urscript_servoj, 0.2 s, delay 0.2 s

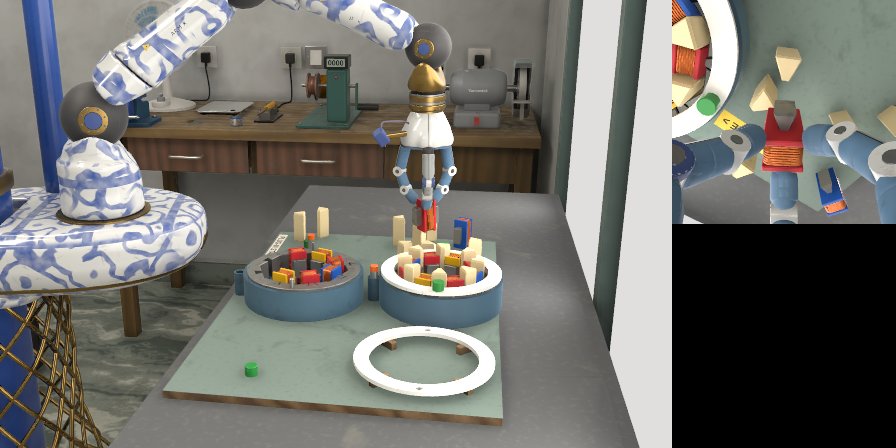R joints -12 45 -29 76 23 65 -106, 616 -47 145, 1 1 -100, 6 100 1, 24, tips 0 -21 147, 18 11 147, -15 9 146. Torso joints 524. Base. Camera 421 -1359 528, 3 95 -31, 100 -4 -1
servoj([-0.2073, 0.7804, -0.4999, 1.3180, 0.3956, 1.1322, -1.8471])
rq_move(212)
set_thumb([0.000, -0.021, 0.147])
set_index([0.018, 0.011, 0.147])
set_middle([-0.015, 0.009, 0.146])
set_torso([0.524])
set_base([0.000, 0.000, 0.0000])

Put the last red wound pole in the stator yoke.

servoj([-0.2161, 0.5091, -0.5579, 1.7692, 0.3182, 0.9643, -1.8933])
rq_move(238)
set_thumb([0.000, -0.006, 0.141])
set_index([0.001, -0.002, 0.138])
set_middle([-0.002, 0.001, 0.138])
